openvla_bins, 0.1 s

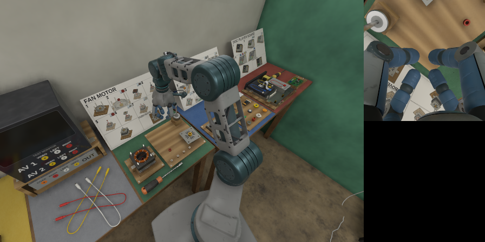R -86 -34 819, 0 67 74, -77 47 -42, 26, tips 0 -23 156, 21 0 156, 0 22 156, -22 0 156. Base. Camera 1563, 0 -66 -75

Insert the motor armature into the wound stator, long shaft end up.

137 114 136 128 128 128 28 128 128 129 130 128 129 128 129 129 126 128 129 128 128 128
